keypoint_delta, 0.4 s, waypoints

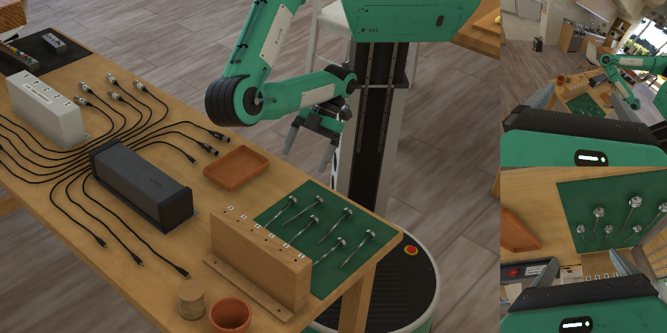R 130 979 1249, -39 79 -47, 77 0 -64, 100. L 465 609 869, -96 28 10, 3 -24 97, 110. Camera 1109, 0 63 78, 100 0 0

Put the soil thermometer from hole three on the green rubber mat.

done
